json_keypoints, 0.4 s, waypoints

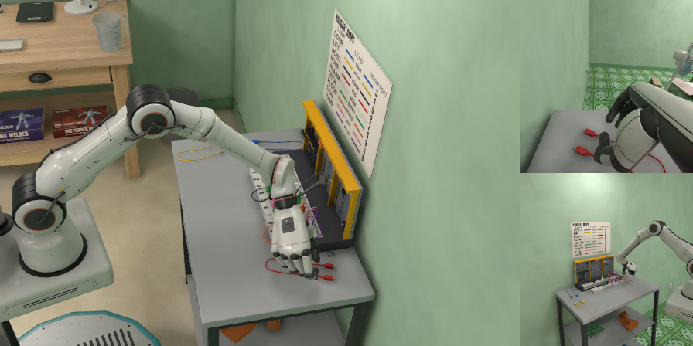R 698 -287 843, 37 -28 -89, -58 -82 1, 11, tips 24 43 155, 25 90 157, 9 61 105, -14 57 93, -30 55 85. Base. Camera 66 -1074 2033, 37 66 -65, 89 -45 4
{"arm": {"points": [653.5, -253.6, 948.9, 707.0, -274.4, 842.4, 689.2, -299.6, 842.9], "thumb": [24.4, 43.5, 154.6], "index": [24.9, 89.9, 156.6], "middle": [8.8, 61.4, 105.5], "ring": [-13.8, 57.2, 93.4], "little": [-30.2, 55.1, 84.8]}, "base": [0.0, 0.0, 0.000]}

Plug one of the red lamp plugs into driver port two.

{"arm": {"points": [658.8, -256.9, 946.5, 715.4, -279.2, 841.9, 697.0, -303.9, 841.7], "thumb": [24.3, 43.5, 155.0], "index": [25.1, 89.5, 156.2], "middle": [8.6, 61.4, 105.4], "ring": [-13.9, 57.2, 93.6], "little": [-29.9, 55.1, 84.8]}, "base": [-0.1, 0.1, 0.000]}
